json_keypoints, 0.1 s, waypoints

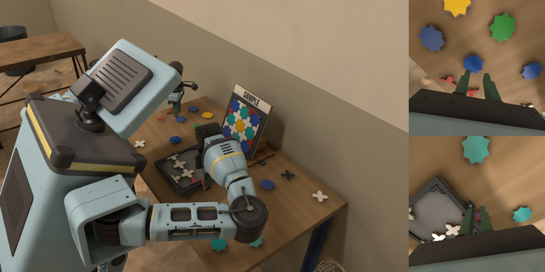R 443 -134 54, 0 0 -100, -39 -92 0, 15. L 580 315 53, 0 0 -100, -72 -70 0, 30. Base. Camera -28 -806 878, 45 66 -60, 83 -56 0
{"right": {"points": [443.1, -134.1, 174.2, 449.5, -117.4, 54.3, 436.0, -149.6, 54.1]}, "left": {"points": [580.2, 315.5, 172.7, 562.4, 297.8, 52.7, 598.2, 332.6, 52.7]}, "base": [0.0, 0.0, 0.000]}

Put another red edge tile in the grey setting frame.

{"right": {"points": [409.4, -43.2, 174.3, 412.1, -27.2, 54.4, 406.0, -57.5, 54.2]}, "left": {"points": [594.2, 384.6, 162.0, 572.9, 371.4, 42.0, 615.7, 397.2, 42.0]}, "base": [0.2, 0.0, 0.000]}
